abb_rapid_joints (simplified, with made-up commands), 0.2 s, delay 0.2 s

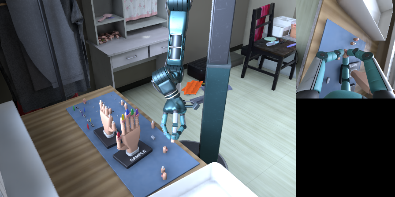R joints -85 12 109 34 -108 46, 48 466 97, -4 68 -73, 76 50 42, 10, tips 0 -13 151, 11 6 152, -12 7 152. Torso joints 683. Base. Camera -41 1267 783, 19 -82 -53, -98 -20 -4
MoveAbsJ [-84.7,11.7,109.4,34.2,-107.5,45.8], v10, fine, tool0;
g_MoveTo 9.7;
Set_thumb [0.0,-13.3,151.3];
Set_index [11.0,6.3,151.5];
Set_middle [-11.7,6.7,151.6];
Set_torso [683.1];
Set_base [0.0,0.0,0.0];

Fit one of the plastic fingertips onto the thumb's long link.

MoveAbsJ [-84.1,4.6,122.0,17.5,-108.6,19.7], v400, fine, tool0;
g_MoveTo 8.7;
Set_thumb [0.0,6.0,139.8];
Set_index [-13.3,-8.3,133.1];
Set_middle [13.5,-8.1,132.9];
Set_base [-0.1,0.0,0.0];
